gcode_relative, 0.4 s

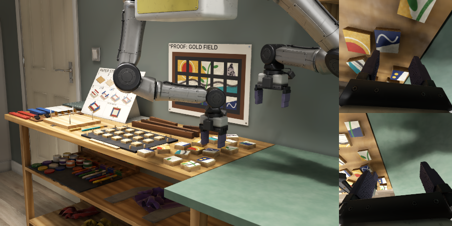R 290 -172 218, 0 0 -100, 0 -100 0, 94. L 163 -7 59, 0 0 -100, 7 -100 0, 62. Base. Camera -960 -847 446, 71 68 -19, 69 -72 0

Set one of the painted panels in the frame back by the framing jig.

T2 G91 G1 X6.3 Y6.8 Z-1.7 A-0.4 B-0.2 C-27.2 S62.0
